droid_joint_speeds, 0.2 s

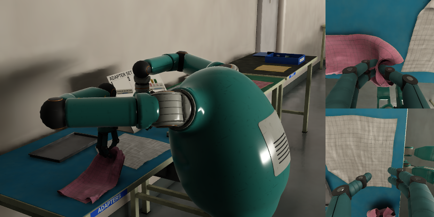R joints 104 56 -68 125 97 -92 -89, 375 -89 936, 0 0 -100, -100 -2 0, 36, tips 0 -27 146, 12 26 146, -12 26 146. L joints 96 63 -69 128 -90 90 -4, 379 138 889, -1 2 -100, -1 -100 -2, 0, tips 0 6 142, 12 -11 146, -12 -8 145. Torso joints 424. Base. Camera -561 1276 1481, 50 -82 -28, -85 -52 -2

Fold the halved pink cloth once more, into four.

[0.00, 0.00, 0.00, 0.00, 0.00, 0.00, 0.00, 0.71, 0.000, 0.000, 0.000, 0.000, 0.000, 0.000, 0.000, 0.000, 0.000, 0.24, 0.25, 0.42, -0.01, 0.55, 0.06, -0.11, 1.00, 0.000, 0.000, 0.000, 0.000, 0.000, 0.000, 0.000, 0.000, 0.000, 0.000, 0.000, 0.000, 0.00]
